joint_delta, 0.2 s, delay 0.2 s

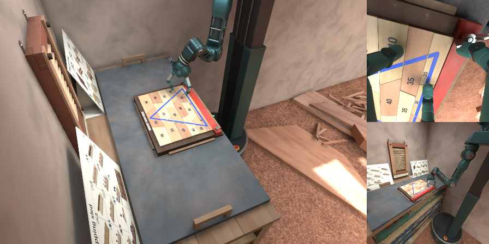R joints -39 5 124 -32 -101 -140, 372 162 82, -1 0 -100, -96 26 1, 82, tips 0 -47 152, 46 27 152, -41 24 153. Torso joints 748. Base. Camera 751 1103 872, -27 -64 -72, -93 38 1

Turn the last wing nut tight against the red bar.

R550455555524514461495t500501500i493496500m500500500 B500500500
